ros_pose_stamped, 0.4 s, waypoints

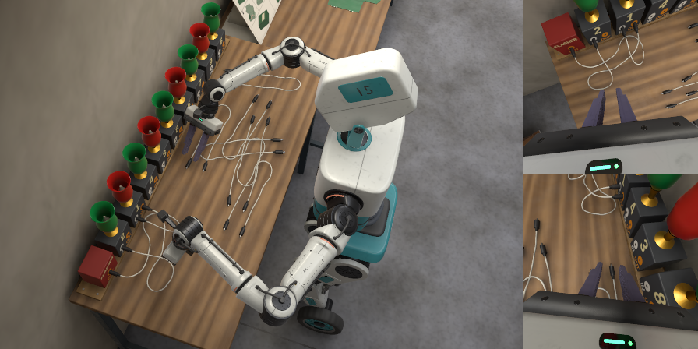R 601 1 67, 18 54 -82, 95 -31 0, 40. L 491 405 178, 27 -7 -96, -24 -97 0, 26. Base. Camera 103 968 1804, 12 -48 -87, -96 -29 3
right_pose: {position: {x: 0.6008, y: 0.0006, z: 0.0665}, orientation: {x: -0.772, y: -0.561, z: -0.242, w: 0.175}}
right_gripper: {position: 0.0396}
left_pose: {position: {x: 0.4905, y: 0.4054, z: 0.1778}, orientation: {x: 0.983, y: -0.119, z: 0.139, w: 0.018}}
left_gripper: {position: 0.0262}
base: {forward: 0.0000, left: 0.0000, turn_left: 0.000}

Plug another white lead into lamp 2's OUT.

right_pose: {position: {x: 0.6118, y: 0.0019, z: 0.0183}, orientation: {x: -0.767, y: -0.566, z: -0.243, w: 0.179}}
